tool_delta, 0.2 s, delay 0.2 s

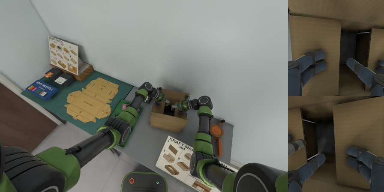R 242 816 463, -24 94 23, 94 28 -17, 40, tips 0 -29 146, 12 28 147, -12 28 146. L 145 818 516, 32 94 9, 92 -28 -27, 39, tips 0 29 146, 12 -28 147, -12 -26 145. Base. Camera 1033, 0 81 59, 100 0 0

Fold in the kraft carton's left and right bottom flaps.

R498501511506500501499t500500500i500500500m500498500 L501499510494500500501t500500500i500500500m500498502 B500500500
